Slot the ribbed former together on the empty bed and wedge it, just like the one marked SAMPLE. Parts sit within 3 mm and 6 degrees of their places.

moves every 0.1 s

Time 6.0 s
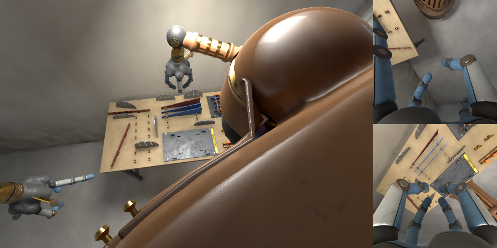C562 R492662399500600500512500401040t500466679i526500679m500525679r475500679e591608372 L367673257500600501547501412037t500534679i642500661m500478679r358500661e371625154 E454562

Rt500502499i494500498m500494498r506500498 L467492447499530500500t500489500m500506499
Rt500509495i482500491m500482491r518500491 L467493447499530500500t500488500m500503500e508460452
Rt500504500i500500501m500501500r499500500 L468493447499529500500t500498499m500505498
Rt500508498i494500497m500493497r507500497 L468494447500529500500t500490494i501500499m500518490r499500499
Rt500512494i485500491m500486491r514500491 L468495448500530500500t500496500i504500496m500500501r496500496
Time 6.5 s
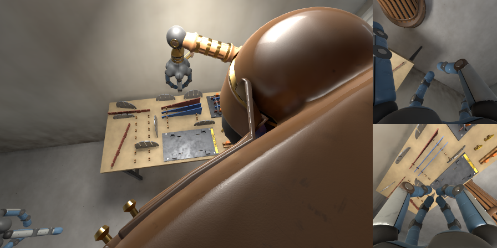C562 R492663400500600500512500401021t500477677i518500676m500518676r482500676e591609372 L349670228500600500492500400012t500520677i642500661m500488676r358500661e377605128 E454562

Rt500497501i505500502m500505502r495500502 L468495447500530500500t500493497i503500497m500507496r497500497
Rt500494504i512500506m500512506r488500506 L468496447500530500500t500487492i500500499m500517488r500500499
Rt500493505i513501506 L469496448500530501500t500501502i505500496m500493503r495500496
L471496451500528501500t500500501i504500496m500500501r496500496e511466480
L475497457500524501500t500504503i497500502m500494504r503500502e507467485
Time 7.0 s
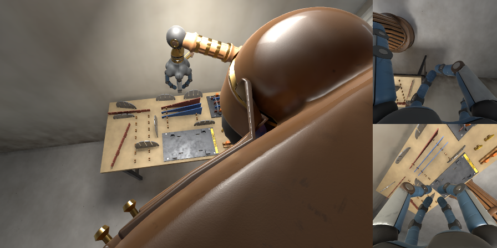C562 R491663400500600500512500401028t500476679i523500678m500523679r477500678e591609373 L333669203500600501444501417002t500513676i640500663m500492674r360500663e387588112 E454562

Rm500501500r499500500 L480497467500519501500t500503502i505500495m500495503r495500495
L487497478500512501500t500503503i506500495m500491504r494500495
L494498488499506501500i507500494r493500494
Li503500497r497500497
L501499500500501500500i505500496r495500496
